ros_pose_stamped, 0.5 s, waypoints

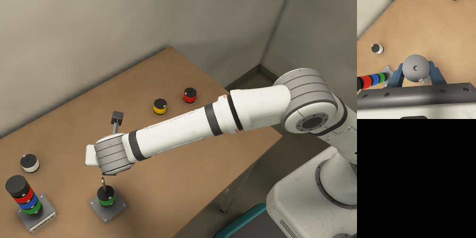R 452 575 243, 48 -7 -88, -46 -87 -17, 49. Camera 33 712 1009, 45 -39 -80, -56 -83 9
pose: {position: {x: 0.4517, y: 0.5749, z: 0.2430}, orientation: {x: -0.935, y: 0.251, z: -0.248, w: 0.027}}
gripper: {position: 0.0485}

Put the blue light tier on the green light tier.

pose: {position: {x: 0.4284, y: 0.6049, z: 0.2229}, orientation: {x: -0.961, y: 0.096, z: -0.257, w: -0.028}}
gripper: {position: 0.0390}
